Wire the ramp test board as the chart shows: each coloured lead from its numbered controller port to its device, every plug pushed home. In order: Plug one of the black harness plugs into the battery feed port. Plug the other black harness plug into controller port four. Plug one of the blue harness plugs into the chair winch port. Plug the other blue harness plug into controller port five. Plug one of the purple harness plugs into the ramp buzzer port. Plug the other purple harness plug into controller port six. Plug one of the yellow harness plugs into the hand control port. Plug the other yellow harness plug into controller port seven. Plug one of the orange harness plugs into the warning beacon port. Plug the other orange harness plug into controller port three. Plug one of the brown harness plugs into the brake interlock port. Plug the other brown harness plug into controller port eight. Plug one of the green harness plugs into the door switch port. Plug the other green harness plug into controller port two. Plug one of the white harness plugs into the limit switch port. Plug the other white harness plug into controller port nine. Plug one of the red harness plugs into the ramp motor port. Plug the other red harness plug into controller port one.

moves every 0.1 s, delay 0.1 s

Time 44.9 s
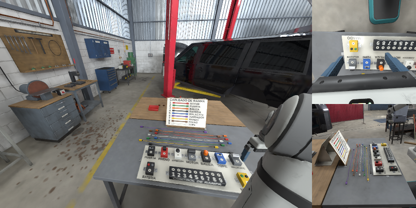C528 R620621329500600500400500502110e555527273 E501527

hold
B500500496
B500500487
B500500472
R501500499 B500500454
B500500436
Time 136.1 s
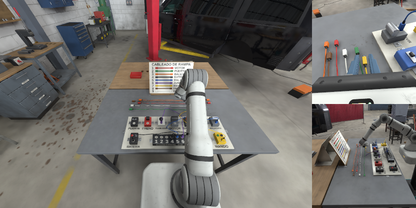C547 R596669399582554483480500402024e543567348 E500546

R506519498500497501500
R505515498500498500500
R504510499500498500500
hold
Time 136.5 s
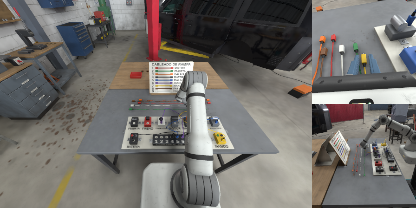C547 R598677398583555487484500401024e545571350 E500546

hold
R500500500
R500501500500500500476
hold
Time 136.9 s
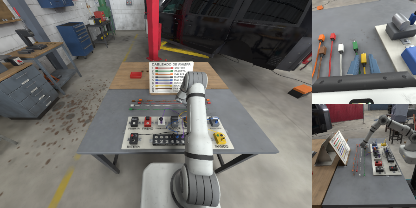C547 R598678398583555488485500401024e545571350 E500546

hold
hold
hold
hold
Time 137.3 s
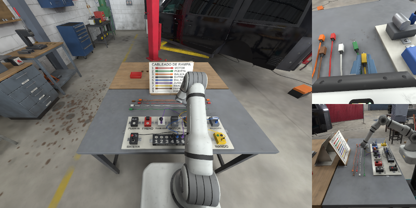C547 R598678398583555488485500401013e545571350 E500546

hold
hold
R499495499
R496487499500500501500
R491472497501500504500
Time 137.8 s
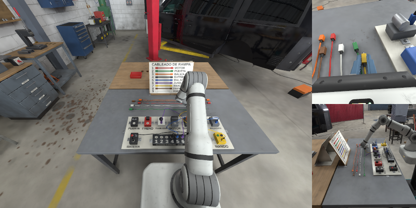C547 R598677398583555488485500401013e545571349 E500546

R484458494501500507500
R478446490501499512500
R473440486501499516500
R470436484502499518500
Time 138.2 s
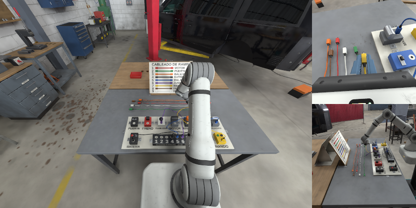C547 R591659395575565490487500401013e543556340 E500546

R469438481502499519500
R470448473502498523500
R471462463502498529500
R473479448502498536500
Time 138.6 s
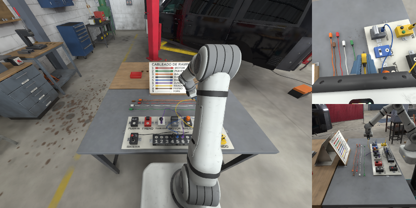C547 R579637386554584494490500401013e541534318 E500546

R473492438502497541500
R473499432502497544500
R472501431502497545500
R472503433501497544500
